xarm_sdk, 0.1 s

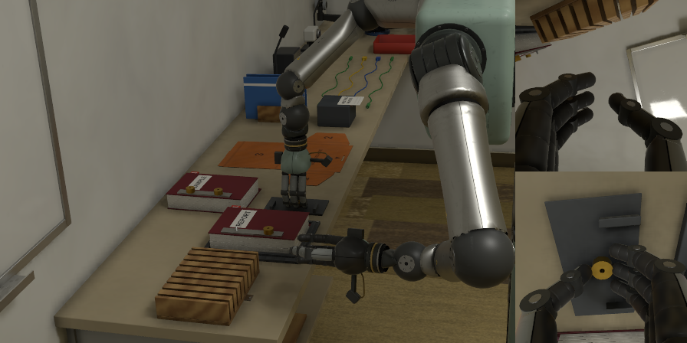R 485 -294 24, 0 1 -100, 1 100 1, 21, tips 0 -19 145, 23 18 147, 0 19 147, -23 17 147. L 356 199 138, 98 -18 -7, 19 91 37, 15, tips 0 18 144, 23 -15 146, 0 -15 146, -23 -15 146. Base. Camera -31 1720 956, 27 -89 -38, -96 -27 -6
right.set_servo_cartesian([484.5, -294.1, 24.2, 179.7, 0.2, 179.6])
right.set_gripper_position(139)
right.move_thumb(0.0, -19.0, 145.2)
right.move_index(23.0, 17.6, 146.5)
right.move_middle(0.0, 19.4, 147.0)
right.move_ring(-23.0, 17.0, 146.7)
left.set_servo_cartesian([356.3, 199.4, 138.4, 100.4, 68.0, 89.2])
left.set_gripper_position(101)
left.move_thumb(0.0, 17.5, 144.4)
left.move_index(23.0, -15.0, 146.0)
left.move_middle(0.0, -15.2, 146.3)
left.move_ring(-23.0, -15.3, 146.3)
base.move(0.0, 0.0, 0.0)

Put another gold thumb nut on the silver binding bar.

right.set_servo_cartesian([484.4, -293.6, 22.8, 179.5, 0.2, 179.6])
right.set_gripper_position(20)
right.move_thumb(0.0, 1.5, 135.1)
right.move_index(23.0, 8.8, 142.5)
right.move_middle(0.0, 9.0, 142.5)
right.move_ring(-23.0, 8.2, 142.6)
left.set_servo_cartesian([356.6, 199.4, 138.3, 100.6, 68.1, 89.3])
left.move_thumb(0.0, 17.6, 144.2)
left.move_index(23.0, -15.8, 146.1)
left.move_middle(0.0, -15.1, 146.2)
left.move_ring(-23.0, -15.5, 145.9)
base.move(0.1, -0.1, 0.0)
